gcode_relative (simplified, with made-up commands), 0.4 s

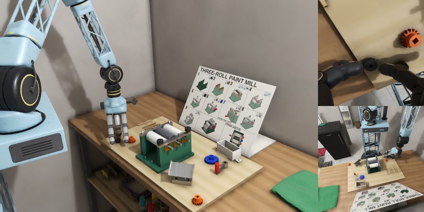R 451 272 34, -2 -8 -100, -30 -95 8, 28, tips 0 -26 158, 30 121 161, 0 25 160, -30 124 157. Base. Camera 84 -971 720, 39 83 -41, 89 -45 -6

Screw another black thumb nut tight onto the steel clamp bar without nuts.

G91 G1 X-0.1 Y0.2 Z-0.4 A0.0 B0.0 C0.0 S25.6
M100 (thumb) 0.0 2.6 -0.1
M100 (index) 0.0 1.7 -2.2
M100 (middle) 0.0 -2.7 0.0
